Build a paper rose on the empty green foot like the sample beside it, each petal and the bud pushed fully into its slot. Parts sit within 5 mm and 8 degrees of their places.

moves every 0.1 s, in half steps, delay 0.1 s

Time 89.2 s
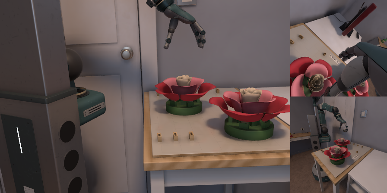C517 R530526484500600499600500505096t515488623i521606624m504607625e415454476

hold
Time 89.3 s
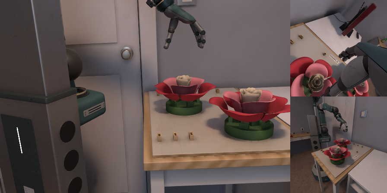C517 R530526484500600499600500505096t515488623i521606624m504607625e415454476

done
